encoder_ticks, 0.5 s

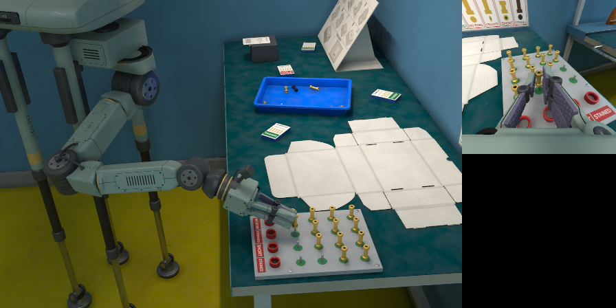R joints 97 75 -87 112 -119 29 17, 805 -277 65, 94 9 -34, 10 -100 0, 13. Torso joints 534. Base. Camera 1121 -1182 839, -38 76 -53, 91 41 -7
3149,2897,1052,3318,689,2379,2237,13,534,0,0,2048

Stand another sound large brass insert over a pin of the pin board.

3152,2877,1030,3310,667,2362,2231,8,535,0,0,2048
